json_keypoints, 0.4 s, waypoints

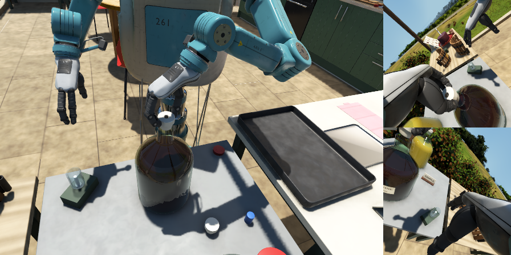R 352 -273 260, -3 0 -100, 100 0 -3, 96, tips 15 -12 123, 21 106 124, 4 106 125. L 458 -19 326, -1 -1 -100, -55 84 0, 32, tips 15 -22 124, 22 -67 125, 3 -70 125. Base. Camera 886 0 671, -75 9 -66, 4 100 9
{"right": {"points": [354.9, -273.0, 380.3, 293.6, -273.4, 262.0, 409.6, -273.4, 258.8], "thumb": [15.0, -12.0, 123.1], "index": [21.2, 105.6, 124.3], "middle": [4.0, 106.3, 125.3]}, "left": {"points": [458.9, -18.2, 446.4, 444.1, 2.8, 326.4, 472.5, -40.4, 326.5], "thumb": [15.2, -21.8, 124.3], "index": [22.2, -67.0, 125.0], "middle": [3.4, -70.1, 125.5]}, "base": [0.0, 0.0, 0.000]}

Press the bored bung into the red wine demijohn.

{"left": {"points": [449.5, -22.4, 442.1, 445.3, -5.9, 322.0, 465.3, -36.2, 322.6], "thumb": [18.2, -56.1, 112.2], "index": [20.4, -46.3, 117.9], "middle": [4.4, -56.1, 120.6]}}
